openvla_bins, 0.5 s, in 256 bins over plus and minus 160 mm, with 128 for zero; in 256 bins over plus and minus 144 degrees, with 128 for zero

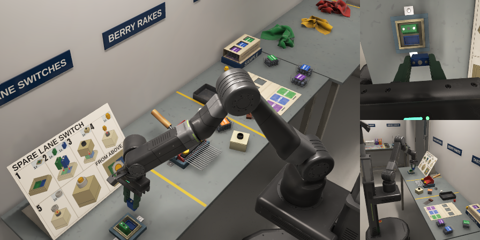R -165 277 1335, -12 83 54, -77 -42 48, 33. Base. Camera 1183, 0 -75 -66

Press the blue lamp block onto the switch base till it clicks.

127 135 122 128 128 128 1 128 128 128
